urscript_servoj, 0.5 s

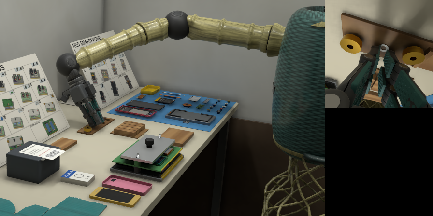R joints 95 13 65 59 133 91 -129, 829 1 835, -51 11 -85, -21 -98 0, 10. Torso joints 594. Base. Camera 373 1862 1494, 11 -95 -30, -99 -13 7
servoj([1.6574, 0.2309, 1.1277, 1.0356, 2.3129, 1.5957, -2.2546])
rq_move(231)
set_torso([0.594])
set_base([0.000, 0.000, 0.0000])

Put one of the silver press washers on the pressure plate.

servoj([1.6586, 0.2322, 1.1290, 1.0383, 2.3130, 1.5957, -2.2530])
rq_move(211)
set_base([0.000, 0.000, -0.0001])
